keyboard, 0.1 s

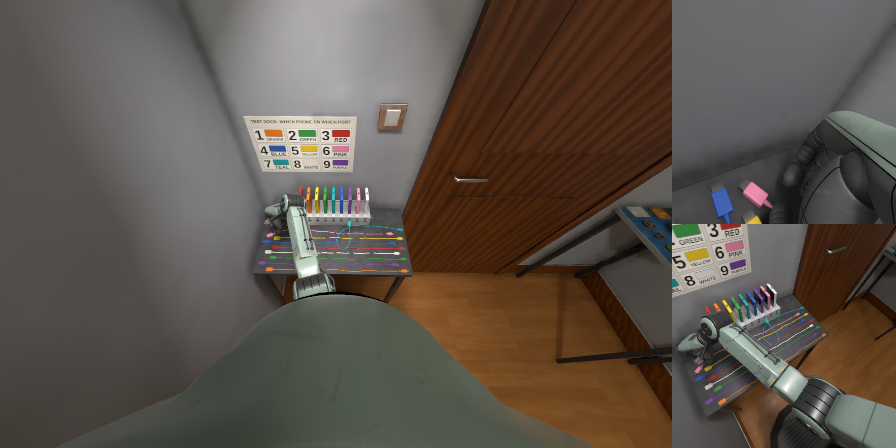R -277 836 561, -15 97 -20, -61 7 79, 9, tips 23 36 129, 23 76 130, 8 52 90, -13 49 80. Base. Camera 1644, 0 82 58, 100 0 0

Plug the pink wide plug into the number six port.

> a3 f7 s1 x1
